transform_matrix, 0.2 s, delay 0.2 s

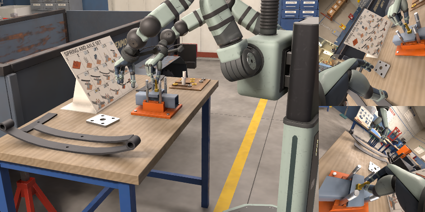R 483 143 938, -14 11 -98, 28 96 7, 0, tips 13 32 104, 13 49 105, 6 37 55, -9 35 49. L 436 384 993, 0 0 -100, -97 26 0, 67, tips 13 0 104, 19 -79 105, 6 -79 105, -8 -34 55. Base. Camera -464 1417 1388, 56 -76 -34, -81 -58 -3
right matrix: -0.949 0.283 -0.141 0.483 0.268 0.957 0.113 0.143 0.167 0.069 -0.984 0.938; gripper: 0.000; thumb: 0.013 0.032 0.104; index: 0.013 0.049 0.105; middle: 0.006 0.037 0.055; ring: -0.009 0.035 0.049
left matrix: -0.258 -0.966 0.002 0.436 -0.966 0.258 0.004 0.384 -0.004 -0.001 -1.000 0.993; gripper: 0.067; thumb: 0.013 0.000 0.104; index: 0.019 -0.079 0.105; middle: 0.006 -0.079 0.105; ring: -0.008 -0.034 0.055
base: 0.000 0.000 0.000

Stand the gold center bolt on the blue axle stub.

right matrix: -0.958 0.279 -0.060 0.478 0.275 0.959 0.061 0.146 0.075 0.041 -0.996 0.937; thumb: 0.014 0.038 0.102; index: 0.014 0.043 0.104; middle: 0.005 0.037 0.055
left matrix: -0.258 -0.966 0.001 0.437 -0.966 0.258 0.005 0.384 -0.006 0.000 -1.000 0.993; thumb: 0.013 0.001 0.104
